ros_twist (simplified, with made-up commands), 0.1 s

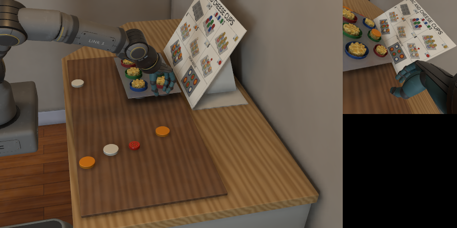R 547 -51 101, 0 0 -100, 89 46 0, 22, tips 13 22 105, 18 56 105, 4 57 105. Base. Camera 287 -1123 788, 22 79 -57, 97 -25 3

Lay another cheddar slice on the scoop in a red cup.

twist: {linear: {x: 0.000, y: 0.000, z: 0.000}, angular: {x: 0.00, y: 0.00, z: 0.00}}
gripper: {position: 0.024}
thumb: {thumb_x: 0.000, thumb_y: -0.023, thumb_z: 0.000}
index: {index_x: 0.000, index_y: 0.025, index_z: -0.010}
middle: {middle_x: 0.000, middle_y: 0.012, middle_z: 0.000}
cmd_vel: {linear: {x: 0.000, y: 0.000}, angular: {z: 0.00}}
